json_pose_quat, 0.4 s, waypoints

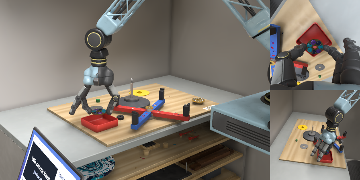R 611 379 81, 1 2 -100, 64 77 2, 54, tips 0 -40 176, 30 100 175, 0 37 178, -30 102 174. Camera -524 1038 559, 77 -57 -29, -59 -81 0
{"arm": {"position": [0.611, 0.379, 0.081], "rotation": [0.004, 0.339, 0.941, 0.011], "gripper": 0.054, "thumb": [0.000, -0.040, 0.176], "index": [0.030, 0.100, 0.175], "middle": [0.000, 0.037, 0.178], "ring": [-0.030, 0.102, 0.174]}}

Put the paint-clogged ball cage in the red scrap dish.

{"arm": {"position": [0.610, 0.379, 0.075], "rotation": [0.003, 0.339, 0.941, 0.011], "gripper": 0.039, "thumb": [0.000, -0.030, 0.174], "index": [0.030, 0.100, 0.174], "middle": [0.000, 0.021, 0.175], "ring": [-0.030, 0.108, 0.170]}}
